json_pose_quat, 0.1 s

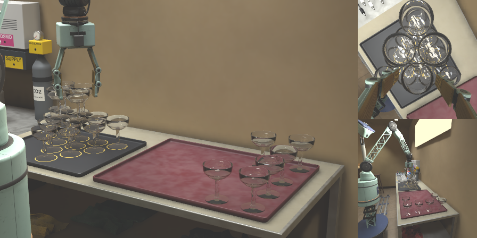R 657 115 999, 0 0 -100, 71 -70 0, 106. Base. Camera -1003 -1030 1459, 88 40 -27, 42 -91 1
{"arm": {"position": [0.657, 0.115, 0.999], "rotation": [0.001, -0.923, -0.385, 0.000], "gripper": 0.106}, "base": [0.000, 0.000, 0.000]}

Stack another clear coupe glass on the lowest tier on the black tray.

{"arm": {"position": [0.657, 0.115, 1.016]}}
